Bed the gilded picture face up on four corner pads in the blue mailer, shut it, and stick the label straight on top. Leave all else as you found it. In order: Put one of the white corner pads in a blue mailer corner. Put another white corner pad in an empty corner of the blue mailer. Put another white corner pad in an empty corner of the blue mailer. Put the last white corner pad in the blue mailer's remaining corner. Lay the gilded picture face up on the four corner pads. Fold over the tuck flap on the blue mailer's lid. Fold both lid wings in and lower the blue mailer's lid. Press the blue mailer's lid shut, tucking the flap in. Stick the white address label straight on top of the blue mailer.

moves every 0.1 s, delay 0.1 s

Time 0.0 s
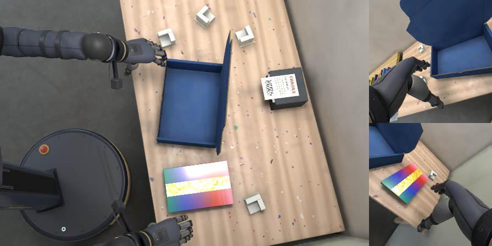C577 R491773236500600500595500530096t515488623i521606624m504606625r487607622l472604602e395736200 L475773354500600500405500470096t515512623i521394624m504394625r487393622l472396602e373738360

hold
R500503500 L500503500
R500509500e500509500 L500509500e500509500
R500517500e500518500 L500518500e500518500
R500524500e500522500 L500524500e500522500
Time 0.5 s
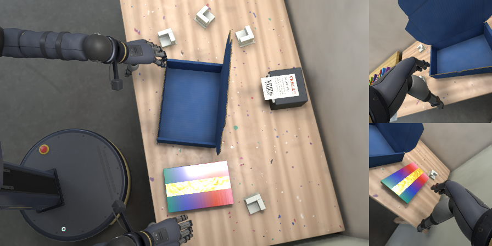C577 R491776236500600500595500530096t515488623i521606624m504606625r487607622l472604602e395737200 L475776354500600500405500470096t515512623i521394624m504394625r487393622l472396602e373739360

R500525500e499521500 L500525500e499521499
R500523500e499521500 L500522500e499521500
R500520500e500521500 L500520500e500521500
R500518500e501521500 L500518500e501521500
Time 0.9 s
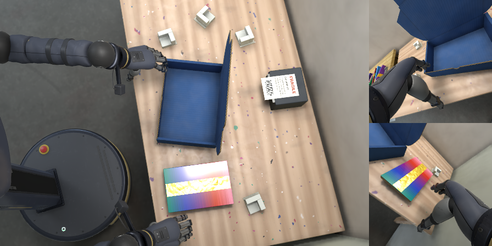C577 R491786236500600500595500530096t515488623i521606624m504606625r487607622l472604602e394746200 L475786354500600500405500470096t515512623i521394624m504394625r487393622l472396602e373749360

R500513500e501520499 L500513500e501520501
L500505500
hold
hold
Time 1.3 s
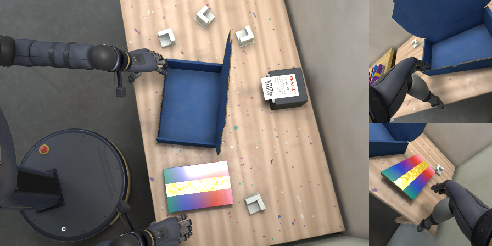C577 R491790236500600500595500530096t515488623i521606624m504606625r487607622l472604602e395754200 L475791353500600500405500470096t515512623i521394624m504394625r487393622l472396602e373756360

hold
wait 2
Li499500500m500510500r500504501
Li497500500m500534493r500524499l501512505
Li495500500m501555471r501558481l505543504
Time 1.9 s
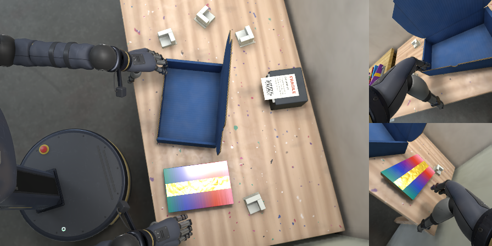C577 R491790236500600500595500530096t515488623i521606624m504606625r487607622l472604602e395754200 L475791354500600500405500470096t515512623i521394624m504396625r487394622l472396602e373756360

Li495500500m502550457r502560455l507563481
Lm502528461r502540450l505551457
Lm501509479r502512466l503524457
Lm501502492
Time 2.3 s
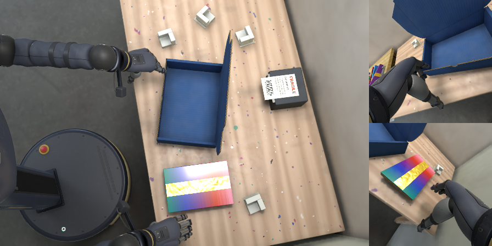C577 R491790236500600500595500530096t515488623i521606624m504606625r487607622l472604602e395754200 L475791354500600500405500470073t515512623i516395624m506455586r489459582l478459587e373756360

Lm500500494l500499491
Lr500500498l500499497
Lm500500497r500499496l500499497
Ri499500500m500491500r500498500
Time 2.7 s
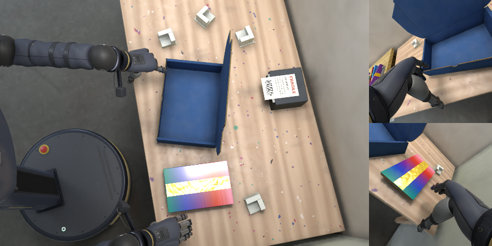C577 R491790236500600500595500530096t515488623i521606624m504606625r487607622l472604602e395754200 L475791354500600500405500470072t515512623i515395624m506456575r490460570l478461561e373756360

Ri497500500m500470494r500475500l501490505 Lr500500498
Ri495500500m501447474r501445484l504460505 Lr500500499
Ri495500500m502448453r502440459l507438484
Rm502469456r503460446l506447457
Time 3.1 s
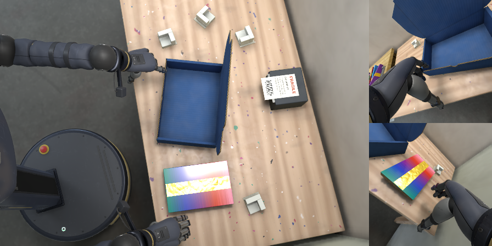C577 R491790236500600500595500530087t515488623i518605624m504575618r488580621l473591608e395754200 L475791354500600500405500470072t515512623i515395624m506456574r490460566l478461560e373756360

Rm501490474r502486464l503474455
Rl500497472
Rm500499498r500500498l500500493
Rm500500499r500500496l500501496
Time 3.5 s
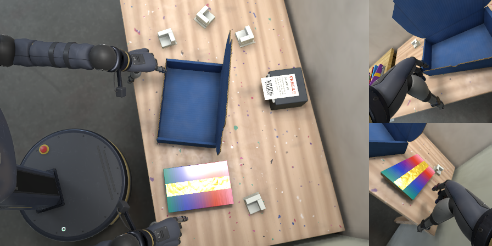C577 R491790236500600500595500530072t515488623i515605624m506544575r490540570l478538563e395754200 L475791354500600500405500470072t515512623i515395624m506456574r490460566l478461560e373756360

hold
Rr500500498l501500498
Rr500500499l501500499 Lt500499500i500502501
L498494502t500491502i500515502
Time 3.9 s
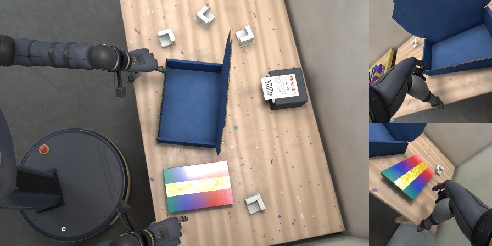C577 R491790236500600500595500530072t515488623i515605624m506544574r490540567l478539560e395754200 L475791354500600500405500470072t515512623i515395624m506456574r490460566l478461560e373756360

L496484505t500489501i500517501
L492488509t500485501
L489503513t500488500i500510500
L490511511t500489500i500513500
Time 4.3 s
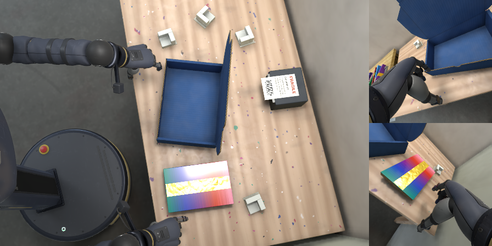C577 R491790236500600500595500530072t515488623i515605624m506544574r490540566l479539559e395754200 L473787356500600500405500470052t515501625i515411625m506456574r490460566l478461560e372755362

L495506506t500488500i500513500
L499501501t500489500i500512500
Lt500490500i500505500
Lt500491500i500503500
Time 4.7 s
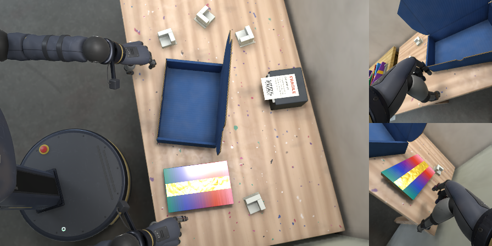C577 R491790236500600500595500530072t515488623i515605624m506544574r490540566l479539559e395754200 L471790359500600500405500470031t515487625i515425625m506456574r490460566l478461560e369755364

Lt500495499i500508499m500500499r500500499l501500499
Lt500499500i500501500m500500501r499500500l501500500
Lt500496499i500505499m499500500r500500499
Lt500499500i500497500m500500501r500500501 B506500500
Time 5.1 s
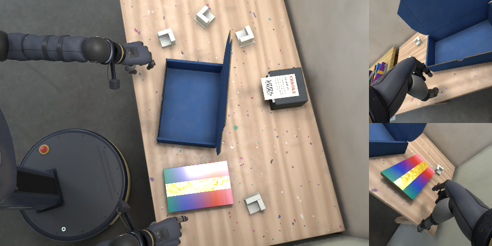C577 R491790236500600500595500530072t515488623i515605624m506544574r490540566l479539559e395754200 L471789359500600500405500470020t515479624i515432625m506457574r490460566l479461559e369755364

B517500501
B532500502
B545500502
B554500503
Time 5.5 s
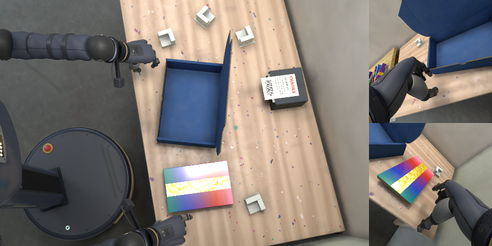C577 R497790238501600500595499530072t515488623i515605624m506544574r490540566l479539559e401754202 L476789360501600500405501470020t515478624i515429625m506457575r490460566l479461560e375755366

B559500503
B561500503
B559500503
B552500503
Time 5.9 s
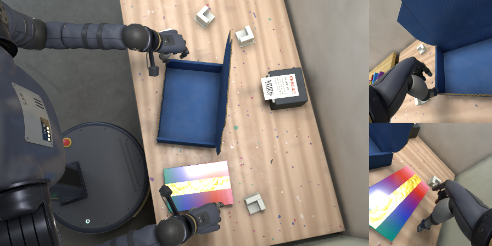C577 R522790247500600500595500531072t515488623i515605624m506544574r490540566l479539559e425754210 L500790369500600500405500469020t515478624i515429625m506457575r490460566l479461560e398755373

B542500502
B530500501
B516500501
hold
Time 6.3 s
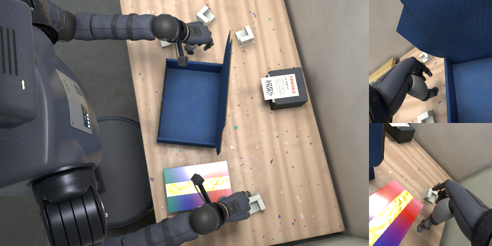C577 R541791254499600500595501531072t515488623i515605624m506544574r490540566l479539559e444754216 L518790376500600500405500469020t515478624i515429625m506457575r490460566l479461560e415755379

hold
hold
hold
hold
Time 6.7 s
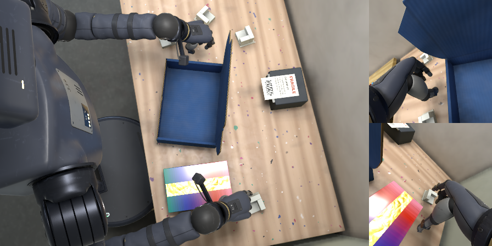C577 R540790254500600500595500532072t515488623i515605624m506544574r490540566l479539559e445754216 L518789376500600500405500468020t515478624i515429625m506457575r490460566l479461560e416755380

hold
hold
hold
hold
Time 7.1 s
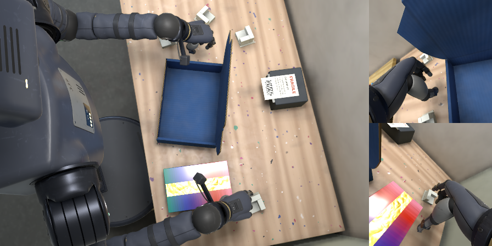C577 R541790254500600500595500532072t515488623i515605624m506544574r490540566l479539559e445754216 L518790376500600500405500468020t515478624i515429625m506457575r490460566l479461560e416755380

hold
hold
hold
hold
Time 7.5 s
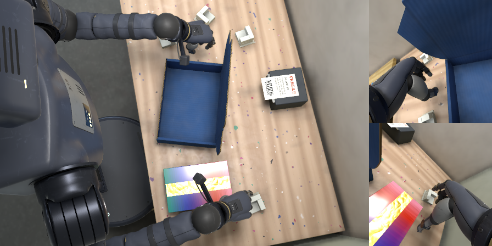C577 R541790254500600500595500532072t515488623i515605624m506544574r490540566l479539559e445754216 L518790376500600500405500468020t515478624i515429625m506457575r490460566l479461560e416755380

hold
hold
hold
hold
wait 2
